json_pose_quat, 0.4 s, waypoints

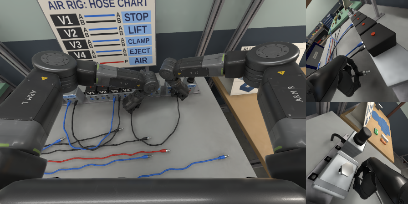R 479 -137 892, -5 17 -98, 3 -98 -18, 0, tips 17 38 106, 19 53 108, 6 45 63, -10 43 56, -22 42 51. L 412 111 876, -1 -3 -100, 23 -97 3, 0, tips 15 -39 107, 20 -54 109, 7 -45 62, -10 -43 56, -23 -42 50. Base. Head 0 54. Camera 73 -1 1425, 57 0 -82, 0 -100 0
{"right": {"position": [0.479, -0.137, 0.892], "rotation": [0.088, -0.996, -0.017, 0.026], "gripper": 0.000, "thumb": [0.017, 0.038, 0.106], "index": [0.019, 0.053, 0.108], "middle": [0.006, 0.045, 0.063], "ring": [-0.010, 0.043, 0.056], "little": [-0.022, 0.042, 0.051]}, "left": {"position": [0.412, 0.111, 0.876], "rotation": [0.016, 0.993, 0.115, -0.005], "gripper": 0.000, "thumb": [0.015, -0.039, 0.107], "index": [0.020, -0.054, 0.109], "middle": [0.007, -0.045, 0.062], "ring": [-0.010, -0.043, 0.056], "little": [-0.023, -0.042, 0.050]}, "base": [0.000, 0.000, 0.000], "head": [-0.001, 0.944]}

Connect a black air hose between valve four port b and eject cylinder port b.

{"right": {"position": [0.477, -0.137, 0.891], "rotation": [0.087, -0.996, -0.021, 0.028], "thumb": [0.021, 0.060, 0.090], "index": [0.024, 0.032, 0.091], "little": [-0.021, 0.041, 0.051]}, "left": {"position": [0.410, 0.109, 0.858], "rotation": [0.005, 0.993, 0.119, -0.002], "thumb": [0.019, -0.051, 0.099], "index": [0.021, -0.042, 0.100], "ring": [-0.011, -0.043, 0.055], "little": [-0.022, -0.042, 0.051]}, "head": [-0.003, 0.943]}
